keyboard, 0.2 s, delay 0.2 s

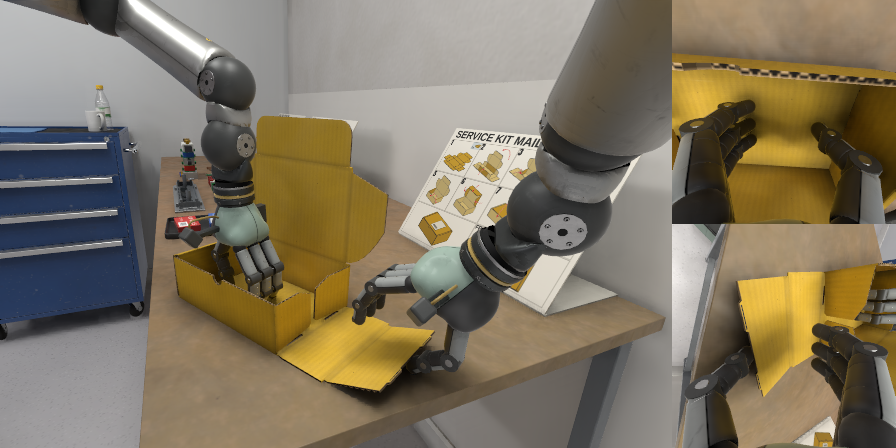R 79 265 389, -48 79 37, -63 -61 48, 65, tips 0 -43 145, 23 40 147, 0 40 147, -23 40 147. L -143 289 544, 4 100 3, -79 1 62, 64, tips 0 41 145, 23 -40 146, 0 -41 147, -23 -40 147. Base. Camera 310, 1 31 95, 100 -3 0

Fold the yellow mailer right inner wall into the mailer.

R> a10 r17 w8 x1 L> z7
